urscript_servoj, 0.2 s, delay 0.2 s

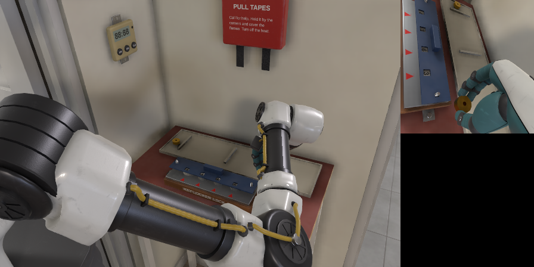R joints 12 47 90 67 -71 -34, 473 -441 960, 1 -1 -100, 84 55 0, 20, tips 14 29 124, 24 63 126, 7 64 126, -10 43 56, -22 42 51. Torso joints 452. Base. Camera -214 -405 1525, 82 16 -54, 15 -99 -6
servoj([0.2180, 0.8267, 1.5751, 1.1677, -1.2419, -0.6017])
rq_move(203)
set_thumb([0.014, 0.029, 0.124])
set_index([0.024, 0.063, 0.126])
set_middle([0.007, 0.064, 0.126])
set_ring([-0.010, 0.043, 0.056])
set_little([-0.022, 0.042, 0.051])
set_torso([0.452])
set_base([0.000, 0.000, 0.0000])

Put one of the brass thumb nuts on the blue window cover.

servoj([0.1961, 0.7944, 1.6109, 1.2289, -1.3092, -0.7499])
rq_move(242)
set_thumb([0.016, 0.046, 0.119])
set_index([0.023, 0.055, 0.123])
set_middle([0.006, 0.054, 0.123])
set_ring([-0.011, 0.043, 0.056])
set_little([-0.021, 0.042, 0.051])
set_base([0.000, 0.000, 0.0004])
